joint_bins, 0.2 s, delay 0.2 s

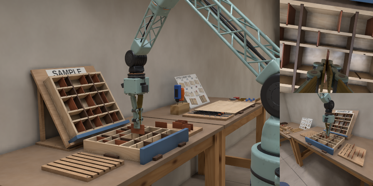R joints 17 43 97 0 40 -19, 801 -241 112, 0 0 -100, 2 -100 0, 3. Torso joints 149. Camera -177 1108 477, 58 -81 -12, -82 -58 -2

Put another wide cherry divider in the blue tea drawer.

128 129 128 128 127 128 0 128
